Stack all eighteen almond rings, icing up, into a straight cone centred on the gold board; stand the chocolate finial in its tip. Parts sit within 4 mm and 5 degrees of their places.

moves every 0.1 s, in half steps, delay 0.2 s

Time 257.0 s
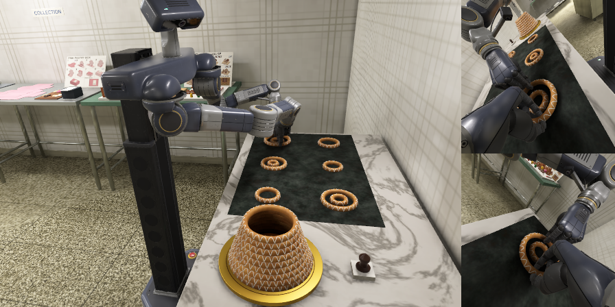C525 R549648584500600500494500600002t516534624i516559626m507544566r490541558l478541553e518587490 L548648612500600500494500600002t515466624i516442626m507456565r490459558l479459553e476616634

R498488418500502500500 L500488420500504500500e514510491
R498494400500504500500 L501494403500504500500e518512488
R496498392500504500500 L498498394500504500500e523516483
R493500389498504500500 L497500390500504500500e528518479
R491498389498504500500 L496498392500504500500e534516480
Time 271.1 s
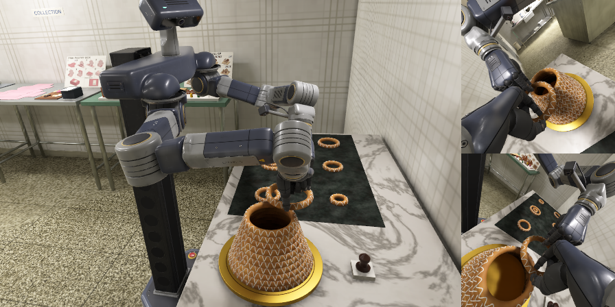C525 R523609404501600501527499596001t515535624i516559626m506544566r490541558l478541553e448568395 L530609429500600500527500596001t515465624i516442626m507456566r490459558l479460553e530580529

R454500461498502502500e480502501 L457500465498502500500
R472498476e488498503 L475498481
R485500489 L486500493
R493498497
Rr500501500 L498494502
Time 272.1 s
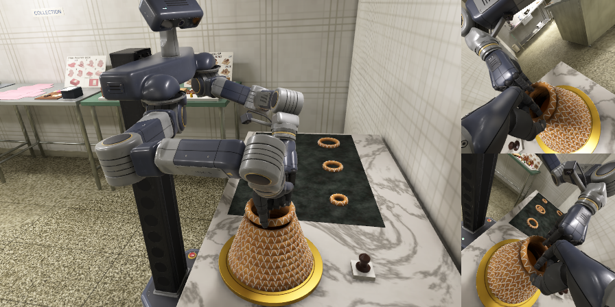C525 R511610393500600500528500596001t515535624i516559626m506544566r490542558l478541553e438568396 L519610418500600500528500596001t515465624i516442626m507456566r490459558l479460553e520577517

R498510500 L499512504
hold
hold
Rt501503499i501494498 L499500504t500495499i500507498r500499500
R496498501t500501500i500498500 Lt500498500i500502500
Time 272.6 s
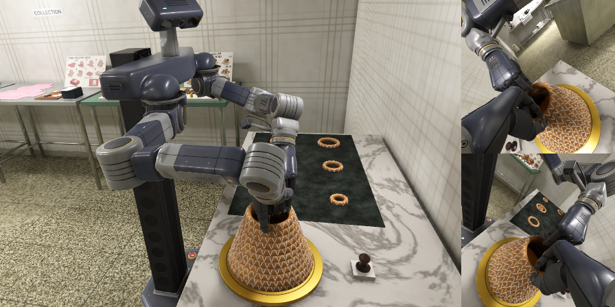C525 R511613393500600500528500596001t515535624i516559626m506544566r490542558l478541553e438570396 L519613418500600499528501596001t515465624i516441626m507456566r490459558l479460553e519579517

R496496501t500499500i500501500 L499498504t500501500i500499500r500501500
R498494502t500498500i500502500 L499496504t500502500i500498500r500501500
R498490502t500496500i500503499 L497490505t500504500i500497500
R498482502t500495500i499504499 L497482505t500505500i500496500
R498470502i499506499m500500502r500500502l501499502 L497470503t500505500i500494499m500500502r500500502l500500502
R499462506t500497500r500500504l500499504e502476502 L497464507r500502503
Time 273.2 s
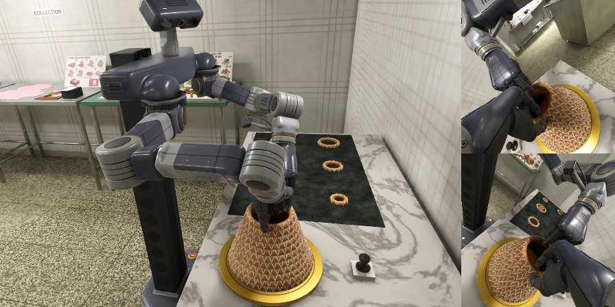C525 R511612392500600500528500596006t515532624i516562626m506544566r490542558l478541553e438570396 L519612418500600500528500596006t515468624i516438626m507456566r490459559l479460553e520579517

R501458522i500502500m500498505 L499458521i499498499m500502504r500500505l500501505
R503462540500498500500r500500503l500500503 L503460540500498500500t500501500m500502504r500500504
R510472570500496500500t500499501m500499504 L508472570500496500500m500501504r500499503l501501503e551506552
R517484594500494500500r500500502l500500502 L511486594500494500500r500500502e563520578
R520494604500494500500 L512496606500494500500l500500501e558528585
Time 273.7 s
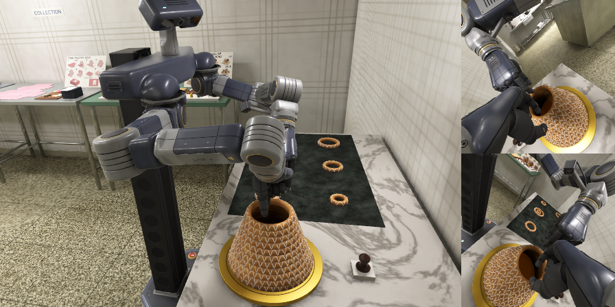C525 R512603397500600500528500596011t515528624i515567625m507542570r490542562l478540557e438565396 L519603422500600500528500596011t515472624i515433625m507458570r490460564l478461558e523576520

R518498605502492500500m500501502r500499501 L510500608502494502500m499499502r500500501l500500501e548528585
R517500603502492500500r500499501e518502498 L509502605502492502500
R517504603502492498500l501499501e526498498 L509506603502492500500
R517512603500490498500r500499501e536502498 L509512603500490500500m500499501
R517518603500490500500e545506498 L509520603500490502500
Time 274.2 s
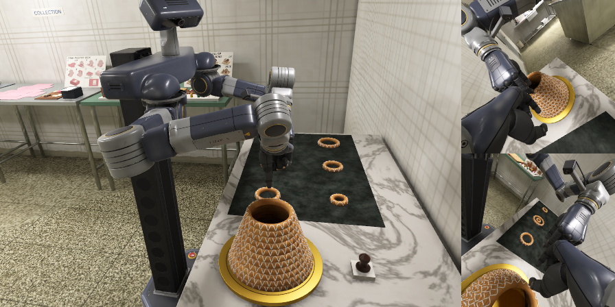C525 R518602426500600500521500598012t515527625i515567625m507543574r490541565l478540559e440564396 L523602452501600500521500598012t515472624i515433625m506457573r490460566l479461559e538583544

R519526600502490500500e549510499 L511528600502490502500
R518532598502490500500e556512502 L510534598502490502500
R517538594500490500500e562516504 L507538595502490502500
R515540593500490500500e565514508 L507542593502492500500
R517542594502490498500e573512514 L509542592500490500500
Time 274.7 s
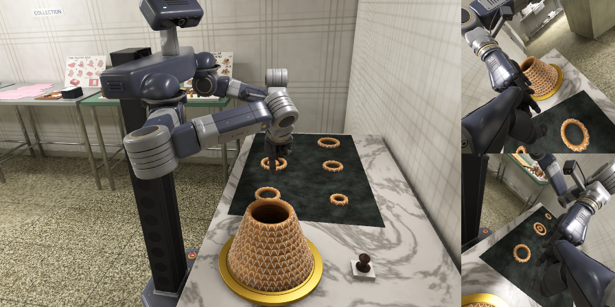C525 R522608451500600500512500599012t515527625i515567625m507543574r490540566l479539560e453565396 L526608476500600500512500599013t515472624i515433625m506457574r490460566l479461560e541593570

R517542594502490498500e574514518 L509542592500490500500e460556587
R515542595500490498500e580516525 L509542592502490500500e451556583
R517542593500490500500e581518531 L509544592502490502500e443550583
R517540593500490500500 L508542590500492500500
R517542593500492498500 L508542590500492500500
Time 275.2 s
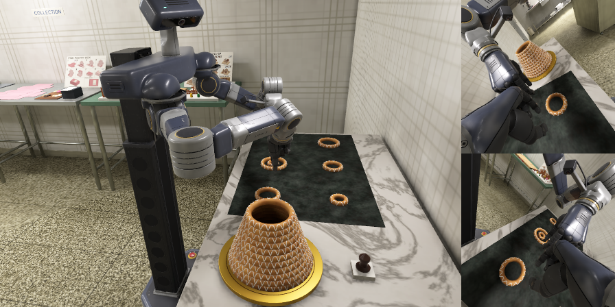C525 R528621479500600500501500600012t515527625i515567625m507543574r490540566l479539560e473569400 L529621504500600500501500600013t515472624i515433625m506457574r490460566l479461560e531607594

R515542593502492498500 L509542592502492500500
R515542593502492498500e574518557 L509544592502492500500
R515542593500492498500e574510563 L508542590502492500500e405530552
R517542591500492500500e567516569 L510542590502492500500e407524544
R516542589502494500500e559526569 L510542588502494502500e411522531
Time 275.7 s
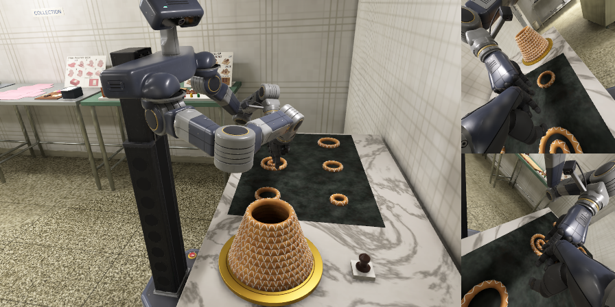C525 R533633505500600500493500600012t515527625i515567625m507543574r490540566l479539560e495574413 L532633529500600499493501600013t515472624i515433625m506457574r490460566l479461560e508620614

R513542583502496498500e550526568 L508542582500494502500e417516521
R509536568502496498500e538522559 L507536566e433510513
R507526550 L505526550502498500500e455504508
R504514528 L502514528502498500500
R501506512 L501506512
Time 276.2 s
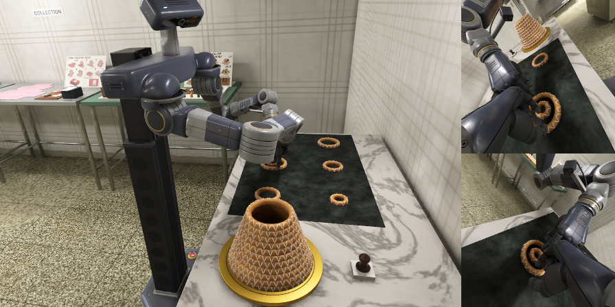C525 R537644527500600500487500599012t515527625i515567625m507543574r490540566l479539560e510579432 L534644551500600499488501599013t515472624i515433625m506457574r490460566l479461560e483626622

L499502504
R498500498500498500500
hold
hold
hold
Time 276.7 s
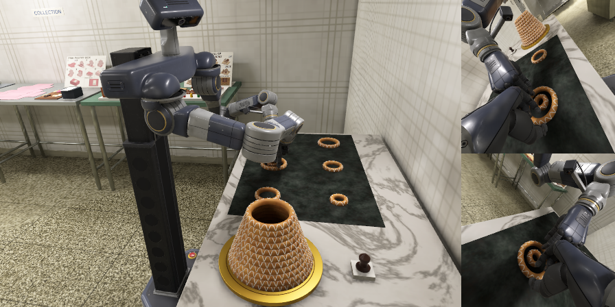C525 R538646530500600500487500599012t515527625i515567625m507543574r490540566l479539560e512581435 L535646554500600500487500599013t515472624i515433625m506457574r490460566l479461560e479626622

hold
R497498497 L497498497
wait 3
R497514497t500506500i500496500 L497514497t500495500i500504500
R497526497 L497526495
R497526497t500506500i500496500 L499526496t500495500i500505500
